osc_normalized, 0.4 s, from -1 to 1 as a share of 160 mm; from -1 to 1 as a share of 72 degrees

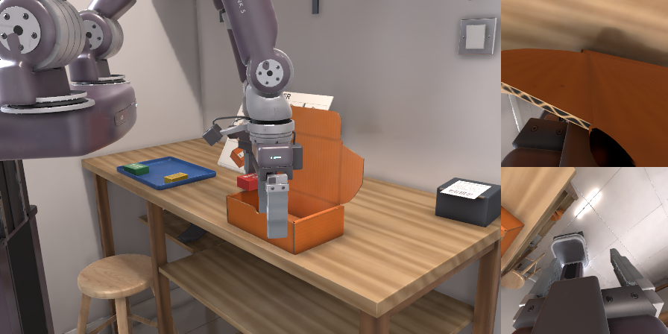R 389 -241 163, -1 0 -100, -1 -100 0, 94. L 417 170 101, -1 0 -100, 54 -84 -1, 47. Base. Camera 292 -905 428, 10 96 -26, 99 -11 -3

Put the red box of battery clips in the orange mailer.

[0.000, 0.000, 0.000, 0.000, 0.000, 0.000, -1.00, 0.104, -0.130, -0.002, 0.000, 0.000, 0.000, 0.21, 0.000, 0.000, 0.000]
